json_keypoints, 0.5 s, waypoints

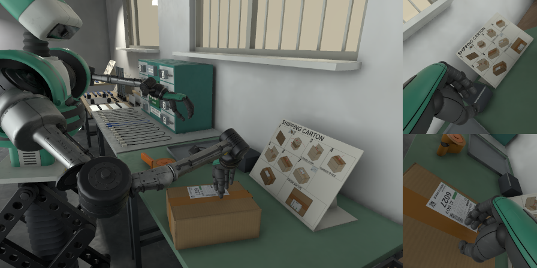R 517 -164 140, 1 0 -100, 12 99 0, 29, tips 15 25 124, 21 69 125, 4 69 125, -13 70 122, -27 72 109. L 491 267 269, 38 -18 -91, -83 38 -42, 16, tips 15 -31 124, 21 -62 126, 4 -62 125, -13 -63 121, -28 -65 109. Base. Camera 281 -880 574, 23 92 -31, 97 -23 1
{"right": {"points": [516.1, -163.5, 260.2, 514.2, -188.0, 140.2, 520.1, -139.4, 140.2], "thumb": [14.8, 25.1, 124.1], "index": [21.2, 69.1, 125.1], "middle": [4.0, 69.1, 125.1], "ring": [-12.8, 70.1, 122.0], "little": [-27.4, 71.6, 109.0]}, "left": {"points": [445.6, 288.4, 377.8, 476.2, 273.4, 261.3, 505.9, 259.8, 276.4], "thumb": [15.1, -31.2, 124.3], "index": [21.3, -62.0, 125.6], "middle": [3.6, -62.3, 125.4], "ring": [-12.5, -63.1, 121.3], "little": [-27.7, -64.7, 109.2]}, "base": [0.0, 0.0, 0.000]}

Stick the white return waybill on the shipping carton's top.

{"right": {"points": [511.9, -174.1, 310.4, 508.3, -208.3, 189.5, 522.2, -135.1, 191.4], "thumb": [14.7, 10.2, 124.3], "index": [21.2, 83.1, 125.1], "middle": [4.0, 83.7, 125.1], "ring": [-12.8, 82.8, 122.0], "little": [-27.4, 84.2, 109.0]}, "left": {"points": [446.7, 288.2, 380.2, 467.4, 277.7, 258.7, 516.7, 255.1, 283.8], "thumb": [15.0, -17.5, 124.3], "index": [21.4, -75.7, 125.6], "middle": [3.6, -76.0, 125.4], "ring": [-12.5, -75.6, 121.3], "little": [-27.7, -77.4, 109.2]}, "base": [0.2, 0.0, 0.000]}
